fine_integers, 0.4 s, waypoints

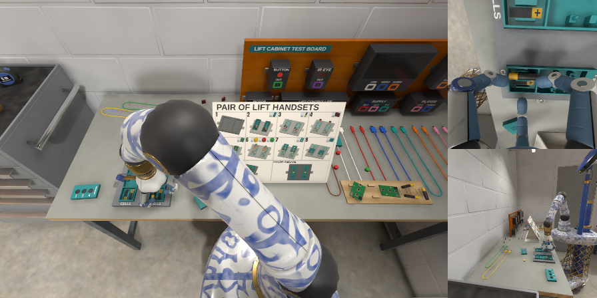R 317 379 25, -2 0 -100, 88 -47 -2, 44, tips 0 -32 133, 27 17 133, -22 13 130. Base. Camera 12 151 727, 58 0 -82, 0 -100 0
31730,37850,2515,-26877,-16058,325,4372,0,-3230,13334,2673,1719,13334,-2223,1252,13029,0,0,0

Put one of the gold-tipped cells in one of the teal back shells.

31755,37802,2259,-26928,-16005,269,2900,0,-2776,13165,2334,1146,13117,-2206,1234,13016,5,-14,0
